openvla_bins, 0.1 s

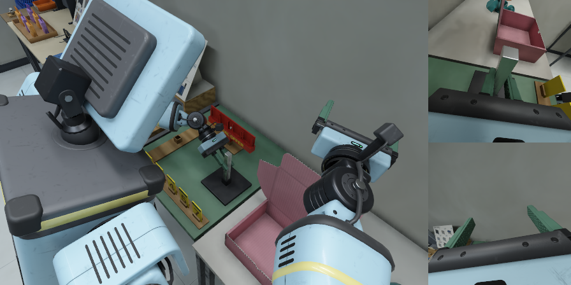R 275 -42 544, 48 -58 65, 86 45 -24, 110. L 53 87 1084, 57 82 -9, -75 47 -46, 19. Base. Camera 974, 1 -69 -73

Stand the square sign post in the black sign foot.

128 128 128 128 128 128 255 128 129 129 128 128 128 0 128 128 128
